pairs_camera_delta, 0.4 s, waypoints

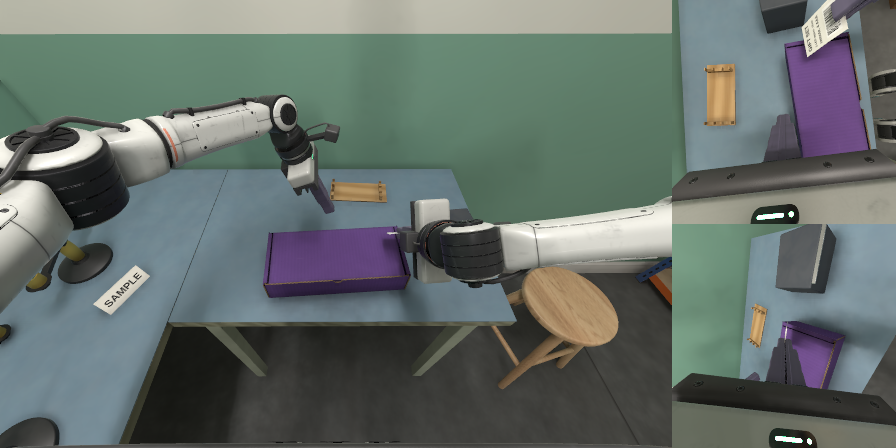R 144 19 577, -6 -5 100, 6 100 5, 0. L -19 -41 666, 34 59 73, 5 77 -64, 0. Base. Head 0 50. Camera 1359, 0 -64 -77

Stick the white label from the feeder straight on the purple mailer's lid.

R: position x=-145 y=+0 z=+11 rotation rx=+2.4 ry=+0.2 rz=+0.5 grip=+1 | L: position x=+0 y=+0 z=+0 rotation rx=+0.0 ry=+0.1 rz=+0.0 | base forward=+0 left=+0 turn_left=+0.0 | head pan=+0.1 tilt=+0.0
